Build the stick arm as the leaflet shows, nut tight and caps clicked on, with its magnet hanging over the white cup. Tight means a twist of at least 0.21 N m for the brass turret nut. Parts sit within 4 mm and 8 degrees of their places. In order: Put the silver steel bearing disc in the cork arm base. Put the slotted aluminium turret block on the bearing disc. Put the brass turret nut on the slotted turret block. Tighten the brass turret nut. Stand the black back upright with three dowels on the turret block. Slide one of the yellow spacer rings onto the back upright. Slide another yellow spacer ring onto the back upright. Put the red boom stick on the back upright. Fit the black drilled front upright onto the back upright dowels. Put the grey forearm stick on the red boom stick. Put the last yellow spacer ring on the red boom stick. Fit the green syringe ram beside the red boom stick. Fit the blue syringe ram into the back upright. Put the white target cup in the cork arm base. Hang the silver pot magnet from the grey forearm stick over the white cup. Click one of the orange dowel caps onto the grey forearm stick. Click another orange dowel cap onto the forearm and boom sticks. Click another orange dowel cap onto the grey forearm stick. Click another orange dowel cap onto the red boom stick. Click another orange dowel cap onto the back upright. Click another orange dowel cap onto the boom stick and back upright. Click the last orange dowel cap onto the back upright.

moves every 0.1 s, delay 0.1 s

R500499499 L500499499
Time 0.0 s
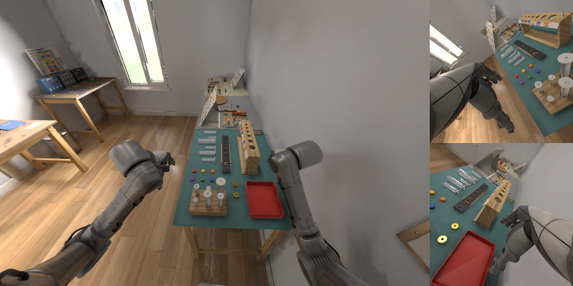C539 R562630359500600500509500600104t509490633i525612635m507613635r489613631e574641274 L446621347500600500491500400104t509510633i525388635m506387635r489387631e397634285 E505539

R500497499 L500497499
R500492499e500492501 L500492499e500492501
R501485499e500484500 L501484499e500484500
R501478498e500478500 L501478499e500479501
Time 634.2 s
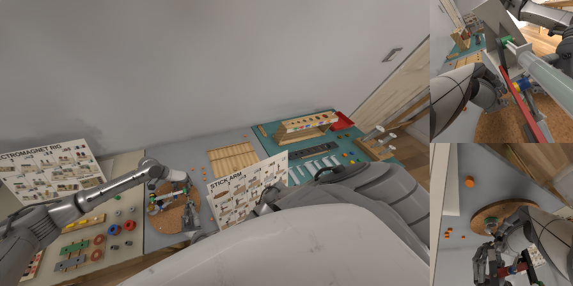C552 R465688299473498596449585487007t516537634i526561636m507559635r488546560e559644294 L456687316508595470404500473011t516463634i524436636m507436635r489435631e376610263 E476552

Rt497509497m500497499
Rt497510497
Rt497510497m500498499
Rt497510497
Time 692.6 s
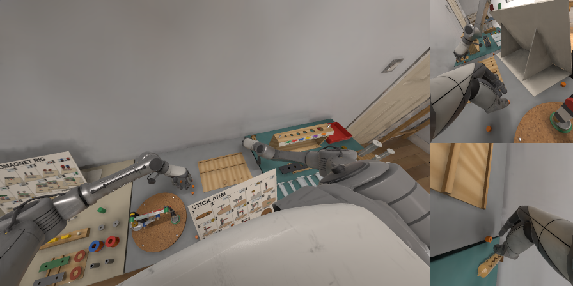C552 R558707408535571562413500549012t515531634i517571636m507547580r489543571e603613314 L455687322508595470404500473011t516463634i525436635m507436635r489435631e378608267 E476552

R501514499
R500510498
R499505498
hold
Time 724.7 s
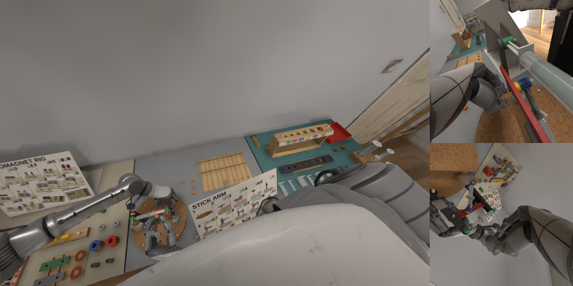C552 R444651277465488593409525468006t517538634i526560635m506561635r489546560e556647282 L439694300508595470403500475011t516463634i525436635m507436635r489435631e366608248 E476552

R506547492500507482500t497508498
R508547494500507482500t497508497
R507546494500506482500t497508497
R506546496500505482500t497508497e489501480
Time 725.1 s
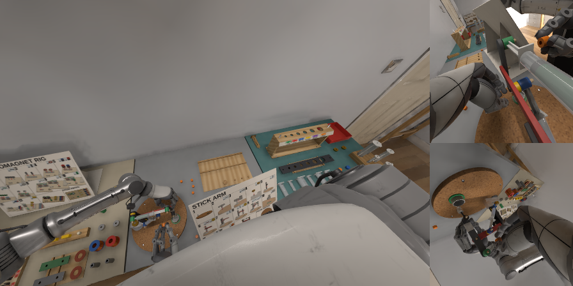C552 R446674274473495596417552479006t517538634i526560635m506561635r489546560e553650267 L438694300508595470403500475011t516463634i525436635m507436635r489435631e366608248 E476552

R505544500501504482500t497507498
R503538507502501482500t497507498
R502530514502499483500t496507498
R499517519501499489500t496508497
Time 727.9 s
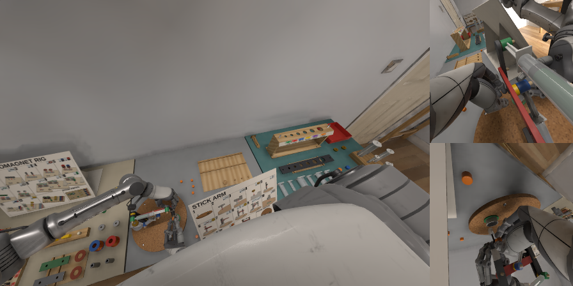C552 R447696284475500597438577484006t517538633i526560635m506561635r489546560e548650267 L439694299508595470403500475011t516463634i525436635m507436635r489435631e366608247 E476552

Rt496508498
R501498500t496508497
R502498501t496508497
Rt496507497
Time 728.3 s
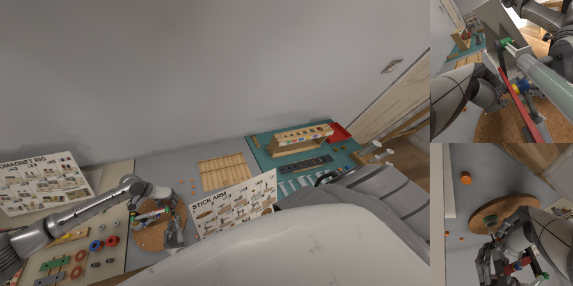C552 R447696285475500597438577484006t517538634i526560635m506561635r489546560e549650268 L439694299508595470403500475011t516463634i525436635m507436635r489435631e366608247 E476552

R502500500500500501500t496507498
R502501500t496507498
R501501500t496507498
R500500500t496508498
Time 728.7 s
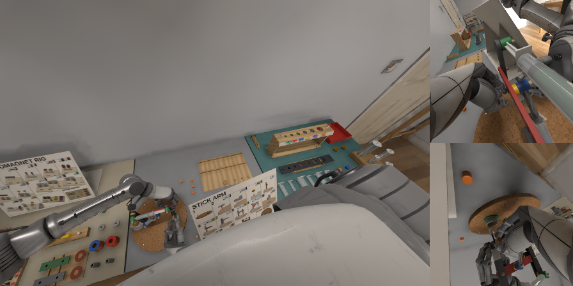C552 R447696285475500597438576484007t517538633i526560635m506561635r489546560e549650268 L439694299508595470403500475011t516463634i525436635m507436635r489435631e366608247 E476552

R500499500t496508498
Rt496508498
R501499501t496507497
R501499501t496507497
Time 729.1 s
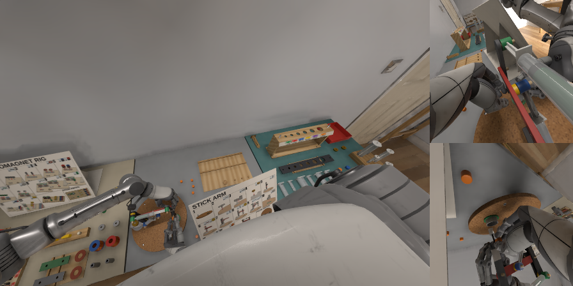C552 R447696285475500597438577484006t517538634i526560635m506561635r489546560e548650268 L439694299508595470403500475011t516463634i525436635m507436635r489435631e366608247 E476552

R501499501t496507497
Rt496507498
Rt496507498
Rt496507498
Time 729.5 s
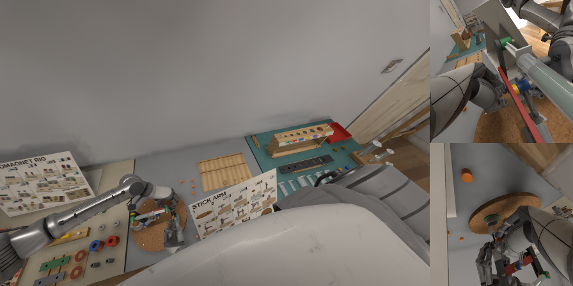C552 R447696286475500597438577484007t517538633i526560635m506561635r489546560e548650268 L439694299508595470403500475011t516463634i525436635m507436635r489435631e366608247 E476552

Rt496508498
Rt496508498
Rt496508498
Rt496507498
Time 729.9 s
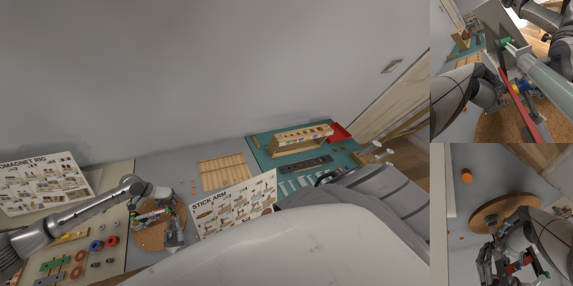C552 R447696286475500597438577484006t517538634i526560635m506561635r489546560e548650268 L439694299508595470403500475011t516463634i525436635m507436635r489435631e366608247 E476552

R501499500t497515494i498493497m500493497r500500501
R501499501t498525489i497488495m500489494
R500499502t499527488i497487495m499487494 L502499498
R500499503t499526488i497486494
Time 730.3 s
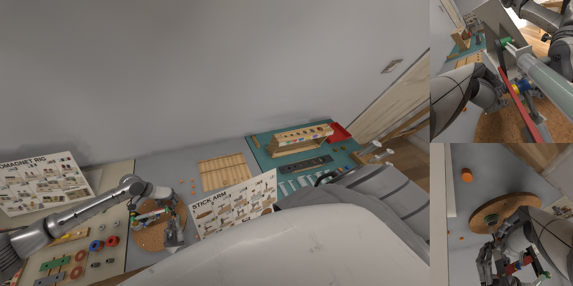C552 R447696286475500597438577484005t517539633i526560635m507561635r489546561e548650268 L439694299508595470403500475011t516463634i525436635m507436635r489435631e366608247 E476552

R500499503t498525489i497485494r500500499 L502500498
Rt498525489m500487493 L502500497
R500499503t502524489 L502500496i501499501
R500499504t502525489 L502500496
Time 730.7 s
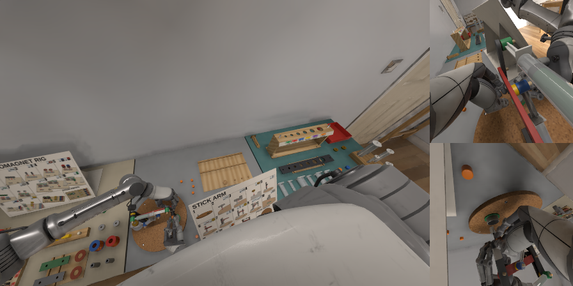C552 R446696287475500597438577484002t517541632i527558635m505560634r489546560e548650269 L440694299508595470403500475010t516463634i524437635m507436635r489435631e366608247 E476552

R500499505500500500500t502525489 L503500495
R500500506t502525489 L503500494
Rt502525489 Li502497501
R500499505t502525489
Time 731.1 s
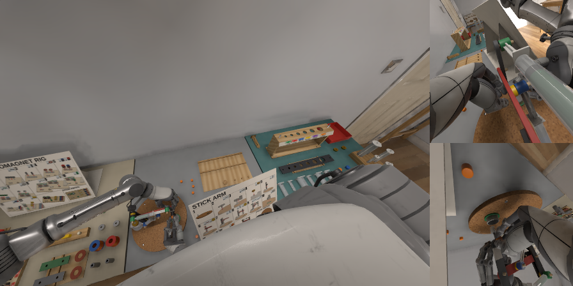C552 R446696287474500597438577483001t517541632i527558635m505560634r489546560e548650269 L440694299508595471403500475010t516463634i524438635m507436635r489435631e366608246 E476552

Rt502525489
Rt502525489 Li502496501
Rt502525489
Rt502525489
Rt502525489
Rt502525489 Li503496501
R500500505t502525489 L503500494
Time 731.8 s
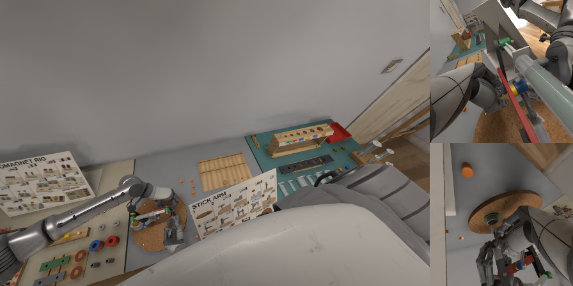C552 R446696287474500597438577483001t517541632i527557634m505559633r489546560e548650269 L440694299508595471403500474010t516463634i524437635m507436635r489435631e366608246 E476552

R500500506t502525489 Li503495502
Rt502525489m501488495
R501499506t502525489
Rt502525489
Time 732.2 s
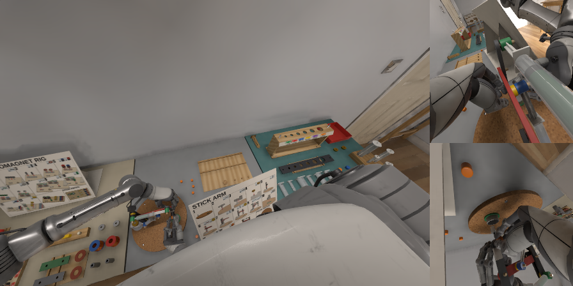C552 R446696287474500597438577483001t517541633i527557634m505559633r489546560e548650269 L440694299508595471403500474010t516463634i525437635m507436635r489435631e365608246 E476552

Rt502525489 Li502494501
Rt502525489
Rt502525489
R501500505t502525489 L503500495
R502500502t502525489 L502500497
R502500500t502525489 L502500499
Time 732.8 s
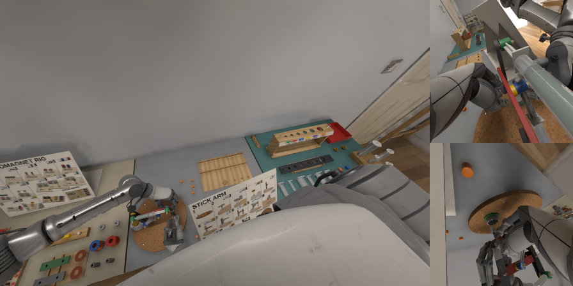C552 R446696287474500597438577483001t517541633i527557634m506559633r489546560e548650269 L440694299508595471403500474011t516463634i525436635m507436635r489435631e366608246 E476552

R502500498t502525489 L501499501
R502500498t502522490i496490495m500490495r500500501 L501499502
Rt500509497i498499498m500498498r500498505
R502500499t498494501i500509500m501508500r500497507 Li499503499
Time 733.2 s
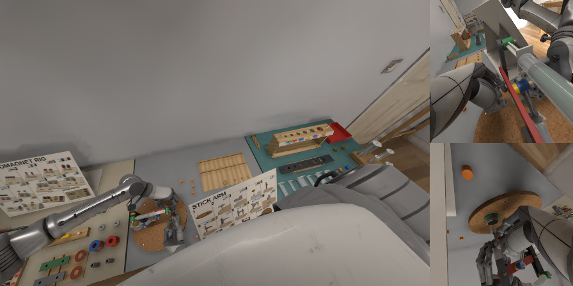C552 R446696287475500597438577484002t517541632i527558635m506561634r489546561e548650269 L439694299508595470403500475013t516463634i527431636m507436635r489435631e366608247 E476552

Rt498489502i501512501m501511501r500499506 Li498504499
Rt498487502i501512501m501510501r500499506 Li498504499
Ri499508501m500506501r500499505
Rt500497500i498502500m500501500
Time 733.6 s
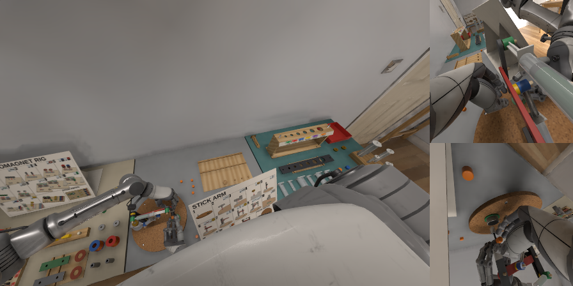C552 R447696286475500597438577484025t515530634i527571635m507572635r489544569e549650269 L439694299508595470403500475011t516463634i525435635m507436635r489435631e366608247 E476552

hold
R501499497t500501500 L501499501
R503499494 L500499503
R504500491 L500499503
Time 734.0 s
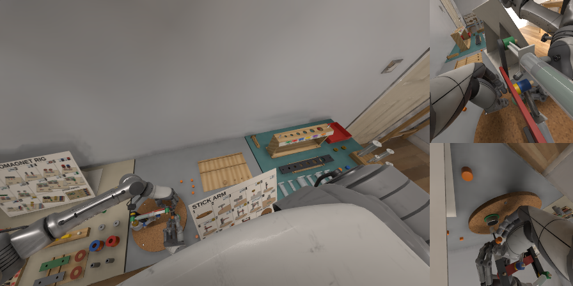C552 R447696285475500597438577484027t515529634i525572635m507572635r489543571e549650268 L439694300508595470403500475011t516463634i525436635m507436635r489435631e366608248 E476552

R504500488e500501497
R503499489e499501498
R502499494
hold
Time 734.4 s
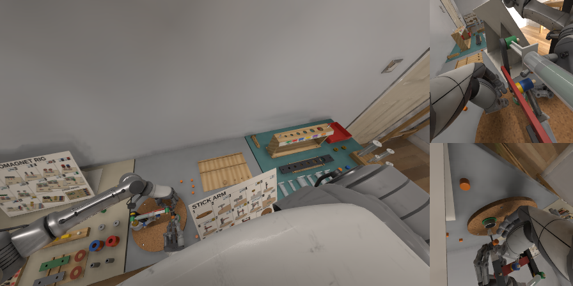C552 R448696282475500597438577484026t515529634i525572635m507572635r489543571e549650267 L439694300508595470403500475011t516463634i525436635m507436635r489435631e366608248 E476552

hold
R503493488496500502500
R505485477491500504500t500502500i500498500m500498500
R504475478488499507500t500503500i500499500m500499500
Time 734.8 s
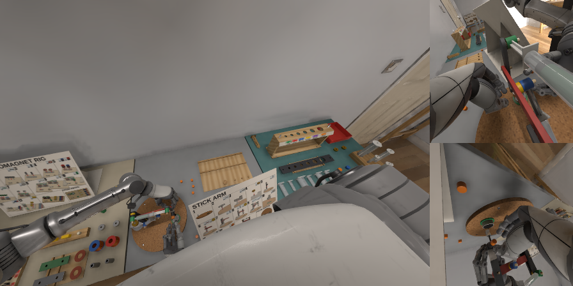C552 R448694278475504597436575480026t515530634i525572635m507572635r489543571e550650265 L439694300508595470403500475011t516463634i525436635m507436635r489435631e366608248 E476552

R500468486486497510500t501513497i500494499m500494498r500501498
R497464493485496511500t500502500i500498500m500498500r500501500
R497463497486496511500t500508498i500496499m500496499r500500499e515498513
R496462498487495512500t499495501i500501500m500501501r500500501e513497516
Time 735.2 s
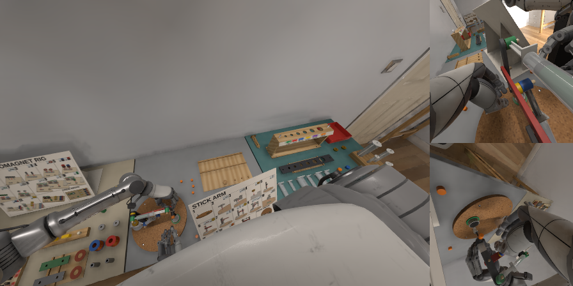C552 R447681273469520593429559463015t516537633i525568635m507568635r489544571e557649265 L439694301508595470403500475011t516463634i525436635m507436635r489435631e366608248 E476552

R496461498487495512500e511497516
R496461500487495512500i500502501
R496461502487495512500
R498462505486495512500
